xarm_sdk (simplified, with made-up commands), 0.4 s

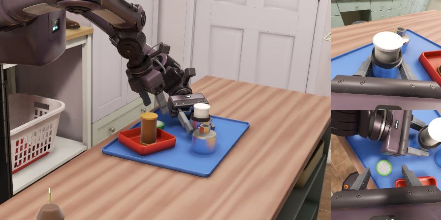R 435 -53 77, 30 29 -91, 70 -72 0, 73. L 568 -85 32, 48 -79 -39, -85 -52 1, 58. Base. Camera 601 -1488 591, -9 94 -34, 99 11 5
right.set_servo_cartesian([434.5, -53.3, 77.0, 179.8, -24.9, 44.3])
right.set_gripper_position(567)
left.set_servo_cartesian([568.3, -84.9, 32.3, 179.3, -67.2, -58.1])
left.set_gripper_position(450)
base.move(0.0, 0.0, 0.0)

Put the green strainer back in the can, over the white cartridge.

right.set_servo_cartesian([426.2, -51.3, 60.5, 180.2, -24.7, 46.5])
left.set_servo_cartesian([567.9, -85.1, 33.0, 179.6, -67.3, -58.4])
left.set_gripper_position(373)
